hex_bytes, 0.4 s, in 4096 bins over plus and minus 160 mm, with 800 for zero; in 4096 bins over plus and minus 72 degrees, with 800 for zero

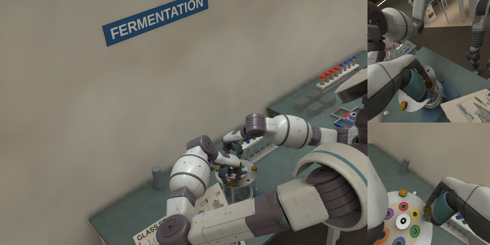R 95 1167 1420, -1 100 1, -68 -2 74, 11, tips 20 35 153, 24 79 155, 9 54 81. L 70 1168 1257, 1 100 0, -93 1 -36, 10, tips 21 -38 153, 23 -81 155, 9 -54 81. Base. Camera 1378, -7 55 83, 99 12 0

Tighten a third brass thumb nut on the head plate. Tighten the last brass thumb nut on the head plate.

80480981C7FE80D459E497FF7D57FE7FC8207FE8008008008088107D88017EE44EE5F7FD8327F87F97D87FE800800800800800800
